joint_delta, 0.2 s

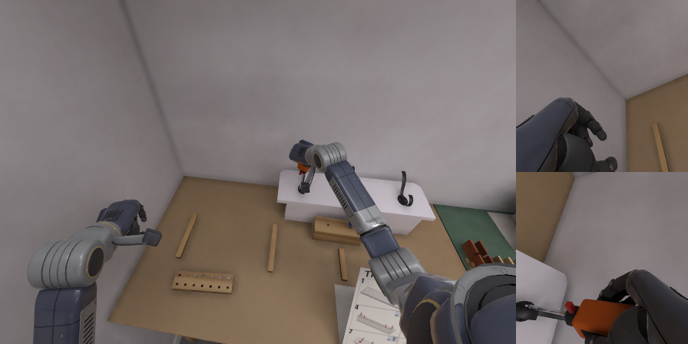R joints 38 41 -46 76 22 -54 -45, 665 -306 1155, 41 -49 -76, 75 66 -2, 36, tips 15 20 124, 22 71 125, 5 71 126, -13 69 122, -27 66 109. L joints 67 14 -68 128 8 -81 10, 459 212 1216, 26 0 -97, -97 0 -26, 13, tips 15 -27 124, 15 -67 126, 6 -43 74, -10 -41 66, -22 -39 60. Torso joints 845. Base. Camera 114 -17 1708, 69 -14 -71, -20 -98 0

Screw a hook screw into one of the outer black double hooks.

R499501501496501503499485t501539486i499478493m499489497r501494498l500500500 L501499500500500500499501t500500500i500500500m500500500r500500500l500500500 B500500500
